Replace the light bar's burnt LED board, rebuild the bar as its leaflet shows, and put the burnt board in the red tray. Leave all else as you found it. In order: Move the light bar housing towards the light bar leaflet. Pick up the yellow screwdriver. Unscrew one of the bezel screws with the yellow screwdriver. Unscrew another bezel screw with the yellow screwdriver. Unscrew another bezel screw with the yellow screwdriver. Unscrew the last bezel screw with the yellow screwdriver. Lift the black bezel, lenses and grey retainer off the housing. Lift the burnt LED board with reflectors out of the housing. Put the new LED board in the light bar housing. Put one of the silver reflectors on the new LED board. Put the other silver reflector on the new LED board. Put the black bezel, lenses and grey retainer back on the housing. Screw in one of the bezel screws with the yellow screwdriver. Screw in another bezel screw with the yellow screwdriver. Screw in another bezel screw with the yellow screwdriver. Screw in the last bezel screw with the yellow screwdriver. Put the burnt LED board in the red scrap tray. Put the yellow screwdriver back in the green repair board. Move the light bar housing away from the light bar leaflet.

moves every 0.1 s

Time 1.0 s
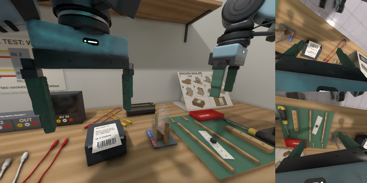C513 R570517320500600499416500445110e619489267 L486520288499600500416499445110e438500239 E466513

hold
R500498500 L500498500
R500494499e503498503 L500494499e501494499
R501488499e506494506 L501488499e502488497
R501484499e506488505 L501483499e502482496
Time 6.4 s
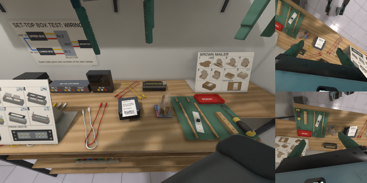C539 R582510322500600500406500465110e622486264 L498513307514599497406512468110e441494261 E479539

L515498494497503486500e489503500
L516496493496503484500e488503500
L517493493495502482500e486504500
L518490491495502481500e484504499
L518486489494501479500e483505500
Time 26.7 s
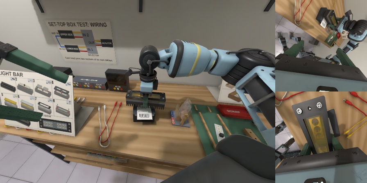C539 R513582333500600500514500599056e589530320 L459534287563573524569432526110e373521221 E479539

R475501452e478495504
R476503454e476497505
R478506458499501500500e475498504
R482511464e476499503
R486517470
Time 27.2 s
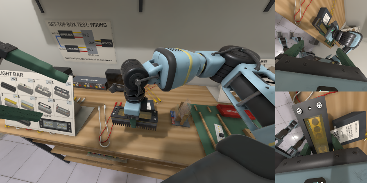C539 R500587307500600500517500599056e576529322 L459534287563573524569432526110e373521221 E479539

R491516479
R494511486
R497505492
hold
hold
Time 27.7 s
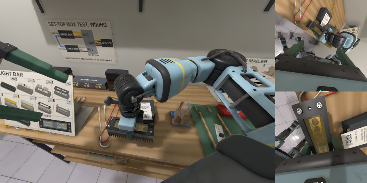C539 R497593300500600499516501599056e571532323 L459534287563573524569432526110e373521221 E479539

hold
R500501500
R500507500
R500516499
R500523499
R500526499
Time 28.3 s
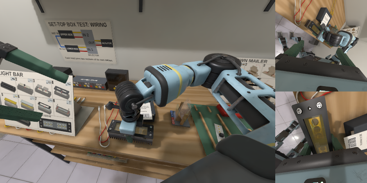C539 R497601300500600500516500599056e571536323 L459534287563573524569432526110e373521221 E479539

R500524499
R500519499e496509500
R500514499e497506500
R500508500e499504500
R500504499e499503500
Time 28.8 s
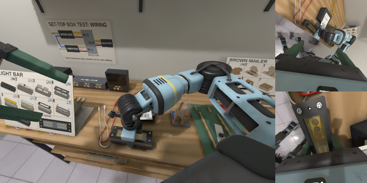C539 R497612300500600499516501599056e569542324 L459534287563573524569432526110e373521221 E479539

hold
hold
R501501500500500500519
hold
hold
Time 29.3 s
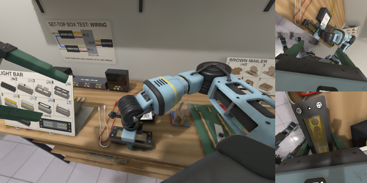C539 R497612300499600500516500599075e570542324 L459534287563573524569432526110e373521221 E479539

hold
R500500500
R500497500
R500493500
R500485500
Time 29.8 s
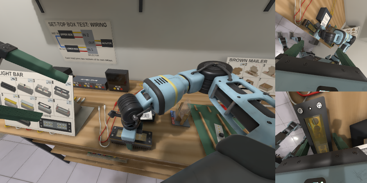C539 R497610300499600500516500599075e570542324 L459534287563573524569432526110e373521221 E479539

R500478500
R501471499
R503466499e506479498
R507461499e508475496
R511459498
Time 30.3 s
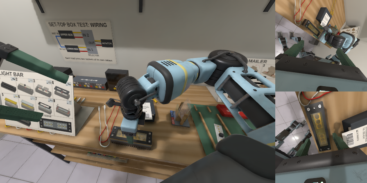C539 R499592300499600500516500599075e573533323 L459535287563573524569432526110e373522221 E479539

R513460498
R514464497
R510473498
R506484499
R503493500
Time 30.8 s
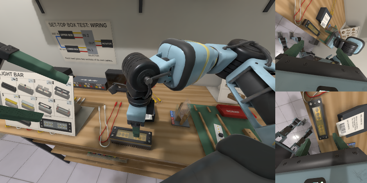C539 R504578299499600500516500599075e579525321 L459535287563573524569432526110e373522221 E479539

hold
hold
B500500499
B498497492
B496493480
B493488466
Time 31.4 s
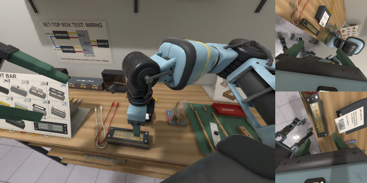C539 R504578299500600500517500599075e578525322 L459535287564573524568432526110e373522220 E479539

R502500500 B489483453
B486479442
B485476434
B484475429
B484475427
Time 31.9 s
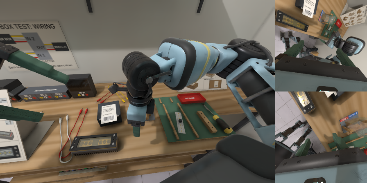C539 R504578299499600500516500599075e574525322 L459535287563573524569432526110e371522217 E479539

B484475428
B484476431
B486478438
B489482448
B491486460
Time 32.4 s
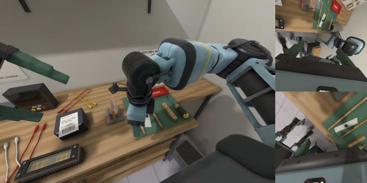C539 R504578299499600500516500599075e576525322 L459535287563574524569432526110e372522219 E479539

B494491474
B498496488
hold
hold
hold
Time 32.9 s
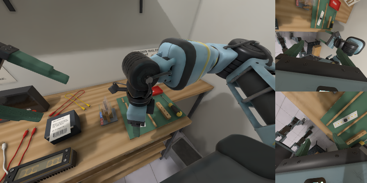C539 R504578299500600500516500599075e580525320 L459535287563573524569432526110e374522221 E479539

hold
hold
hold
hold
R503500503500496500500
R508500507500490500500
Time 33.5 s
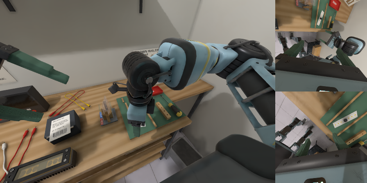C539 R505578299500600500514500599075e580525321 L459535287563573524569432526110e373522221 E479539

R515500512500482500500
R521500516500476500500
R524500519500472500500
R525500520500470500500
R524500520500470500500e527506492
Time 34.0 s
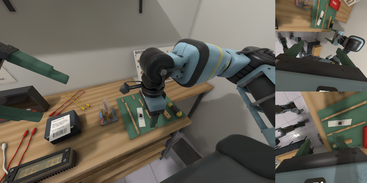C539 R515578308499600500470500595075e592530319 L459535287563573524569432526110e373522221 E479539

R524501520500470500500
R524500520500470500500
R525500520500470500500
R525500521501470500500
R525500521501469500500
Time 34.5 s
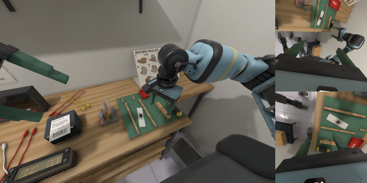C539 R529578319499600500423500564075e606534314 L459535287563573524569432526110e373522221 E479539

R526500521500469500500e520505489
R525500520500469500500e518503489
R525500521501469500500e517503489
R525500520501470500500
R525500520500470499500
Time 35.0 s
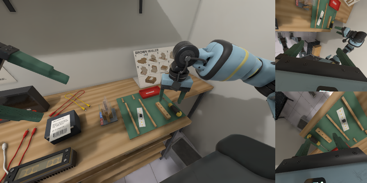C539 R541578329499600500402499517075e616537308 L459535287563573524569432526110e373522221 E479539

R525501521500469499500
R525504521500472500500
R525508520500477500500
R523515519501485500500
R521521518501493500500
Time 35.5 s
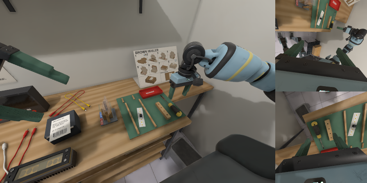C539 R556582341500600500406500467075e622541303 L459535287563573524569432526110e373522221 E479539

R519522515
R515519512
R508512507
R503505503
hold
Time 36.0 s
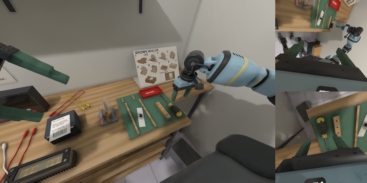C539 R563590347500600500406500465075e625544301 L459535287563573524569432526110e373522221 E479539

R500500500
hold
hold
R498504502500499500480 L500500500500500500460
R496509505 L500500500500500500460
R493516509500499500500e494501506 L500500500500500500460
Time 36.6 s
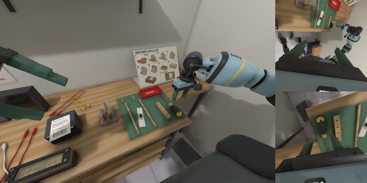C539 R562592348500600500407500464055e624544301 L459535287563573524569432526091e373522221 E479539

R492522512500499500500 L500500500500500500464
R490526514500499500500
R490528514500499500500
R492527511500499500500
R495524507
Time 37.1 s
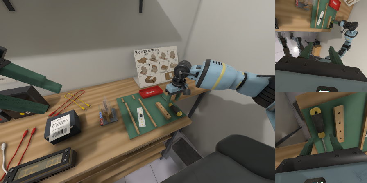C539 R558604354500600500407500463055e618547306 L459534287563573525569432526055e373521221 E479539

R498521504
R500518501
R500512500
R500508500
hold
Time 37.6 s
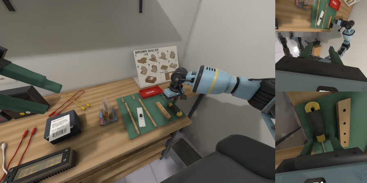C539 R557613355500600500407500462055e617550307 L459534287563573524569432526055e373521221 E479539

hold
hold
R500500500500500500460
R500500500500500500460
R500500500500500500460
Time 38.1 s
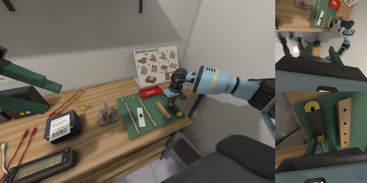C539 R557614355500600500407500462028e617550307 L459534287563573524569432526055e373521221 E479539

R500500499500500500466
hold
hold
R500497500
R500492500
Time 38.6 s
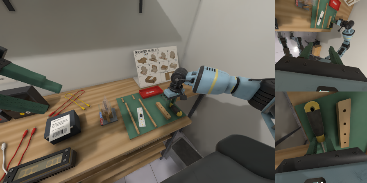C539 R557613355500600500407500462027e617550307 L459534287563573524569432526055e373521221 E479539

R498484499500501500500
R494475495498503501500
R485470487495508502500
R473471477492515503500e492489506
R464474470489521505500
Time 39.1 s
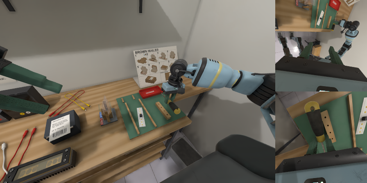C539 R550601349497600494403495475027e616546308 L459534287563573524569432526055e373522221 E479539

R458475465487524506500
R456476463485525506500
R456476463485525506500
R455475463486526506500e488494507
R454475463486526506500e489492506
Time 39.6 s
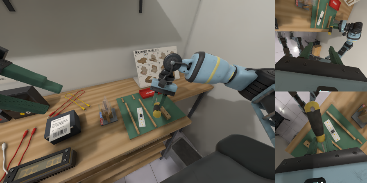C539 R524586328476594474406484529027e609544312 L459535287563573524569432526055e373522221 E479539

R455475464486526507500
R455476465486526507500
R455476466486525506500
R455475466486525507500
R454474466486526507500e487492506
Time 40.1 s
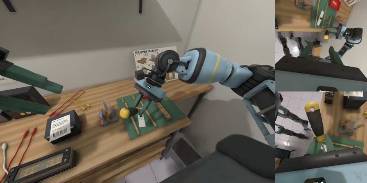C539 R500574309452582468432488573027e603542316 L459535287563573524569432526055e373522221 E479539

R454474466486526507500e486487506
R456474469487524506500
R460474473489520505500
R467478479492514504500
R476481487496508503500
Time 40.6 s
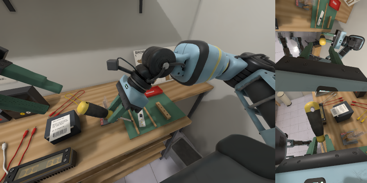C539 R479560294435571474463500593027e592534319 L459535287563573524569432526055e373522221 E479539

R485486494
R493493498
R498497500
hold
hold
hold
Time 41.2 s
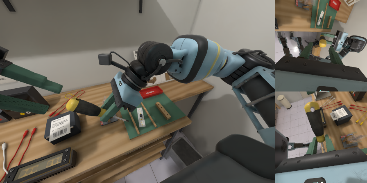C539 R477557294434571474464500593027e588531320 L459535287563573524569432526055e373522221 E479539

L504503501
L508507503
L515513505499500501500
R500500500 L520517507
L522521508
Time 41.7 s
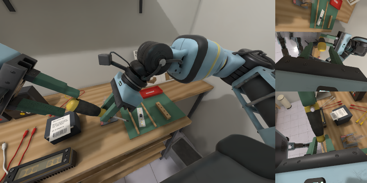C539 R477558294434571474464500593027e588531320 L466541289563574524569433527055e375522226 E479539

L521522508e507501516
L521523507e507500515
L520522507e508501516
L516519506e506502513
L512515505
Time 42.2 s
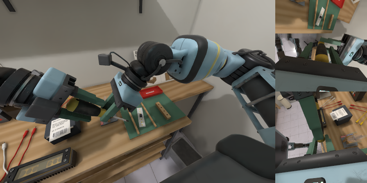C539 R476558294434571474464500593027e588531320 L476552293563574524569433527055e379523234 E479539

L508510503500500500500
L504506501
hold
L501501500
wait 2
L501501500500500500460
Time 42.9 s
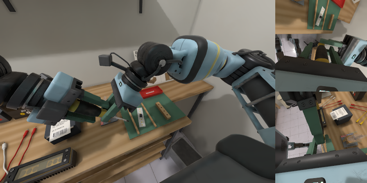C539 R477558294434571474464500593026e589532320 L478554293563574524569433527055e380523236 E479539

L501501500500500500460
L501501500500500500460
L501501500500500500469
hold
hold
R499498499500500501529
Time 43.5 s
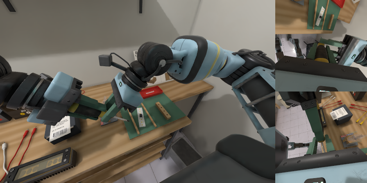C539 R477558294434571474464500593026e589532320 L478554293563574524569433527029e380523236 E479539

hold
hold
hold
hold
hold
R502498501
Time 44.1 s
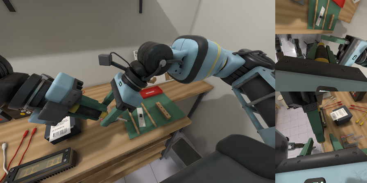C539 R477558293434570474464500593055e589532320 L478555293563574524569433527029e380523237 E479539

R505495503
R511488505
R519480507
R525476508500500499500
R528479509501500498500e521492490 L499499500499499501500
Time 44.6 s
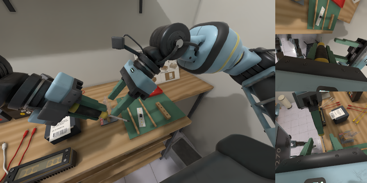C539 R486549297434571475464500593055e596530318 L478555293563574524569433527029e380523237 E479539

R533488510502500495500e523494489 L494500497497495503500
R540502511504500490500e524496488 L487500492493489506500
R548514512505500485500e525498487 L479501486489483509500
R554522512507500482500e525500486 L471500481485477513500
R556527513507499481500e526502485 L467500479483473515500
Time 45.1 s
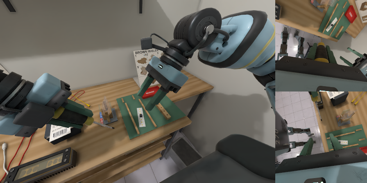C539 R511553303453586482464500593055e609529311 L467555287542588524566452559029e380515231 E479539

R555528513507500481500 L466501477482472516500
R555526513507500480500 L465500476481472516500e505484493
R555526513507500480500 L465500475481472516500e503494499
R554525513508500481500 L468499477483474514500e502498502
R554524513508500481500 L474499481486479512500
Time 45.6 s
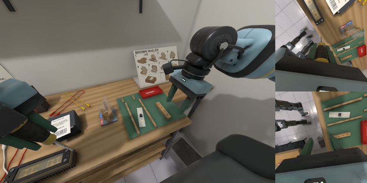C539 R540567310485599495464500593055e622532302 L449555275507600507534491594029e381508227 E479539

R546520511506500483500 L483499486490486509500
R532515508504500488500 L491500493495492505500
R517508505502500493500 L497500498498497502500
R507503501501500497500
R501501500
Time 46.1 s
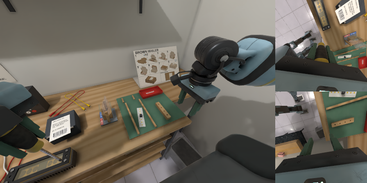C539 R552572313500600500464500593055e627535298 L445555272500600500524500597029e382506227 E479539

hold
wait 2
B500501500
B499505500
R500500500 B498510501
B496516501
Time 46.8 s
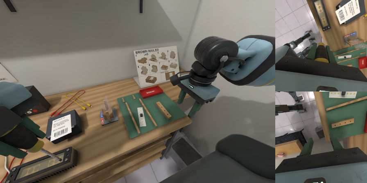C539 R552573313500600500464500593055e626535298 L445555272500600500524500597029e382506227 E479539

B495521501
B494525501
B494528501
B493531501
B493534502
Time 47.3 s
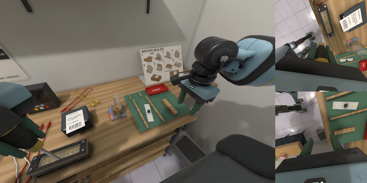C539 R552573313500600500464500593055e626535298 L445555272500600500524500597029e382507227 E479539

B492536502
B492537502
B492536501
B492535501
B492533501
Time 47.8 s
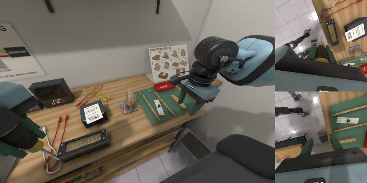C539 R552572313500600500464500593055e627535298 L445555272500600500524500597029e382507227 E479539

B493531502
B494528502
B495525501
B496520501
B497515501
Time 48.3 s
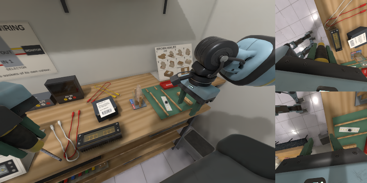C539 R552572313500600500464500593055e627535298 L445555272500600500524500597029e383507228 E479539

B498509500
B499504500
hold
hold
hold
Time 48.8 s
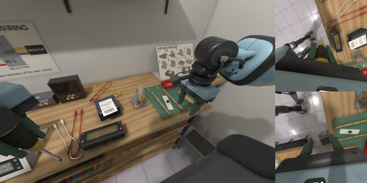C539 R552572313500600500464500593055e626535298 L445555272500600500524500597029e382507227 E479539

hold
L500499510500479500500e503501507
L501501522500459500500e506501514
L501513534499451500500e510501520
L501525540499451500500e513501523
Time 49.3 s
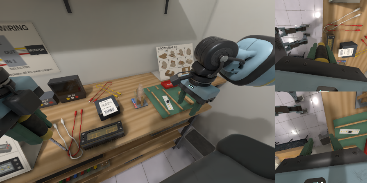C539 R552572313500600500464500593055e626535298 L446557281500600500476500597029e385507233 E479539

L501532536500451500500e512502521
L501530527501454500500e510501516
L501519514501471500500
hold
hold
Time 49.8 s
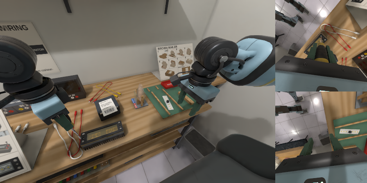C539 R552573313500600500464500593055e627535298 L446569292500600500423500564029e389508240 E479539

L500499500500500500500
L500500500
hold
hold
hold
L500508499
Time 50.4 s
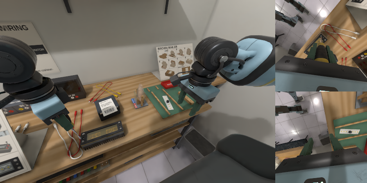C539 R552573313500600500464500593055e627535298 L446569292500600500423500564029e389508240 E479539

L499514499
L499511499
hold
hold
hold
